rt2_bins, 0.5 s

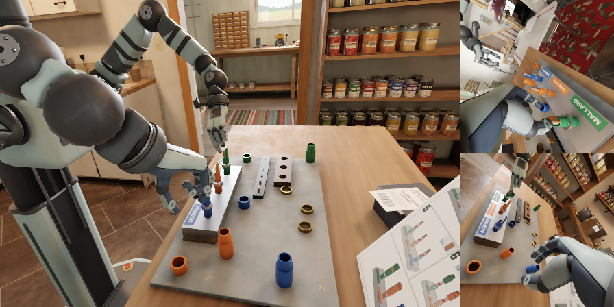R 562 -270 219, -2 1 -100, 58 81 0, 31, tips 12 18 104, 20 61 105, 5 62 105, -9 34 55. L 516 92 137, 21 -2 -98, -2 100 -2, 15, tips 13 -20 104, 13 -59 105, 5 -36 62, -8 -34 55. Base. Camera 717 -565 460, -23 86 -45, 97 22 -8

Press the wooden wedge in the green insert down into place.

0 128 128 128 128 128 128 156 128 128 128 128 128 128 128 128 128 128 128 128 129 122 124 132 129 126 207 128 128 128 128 128 128 128 128 128 128 128 128 128 128 128
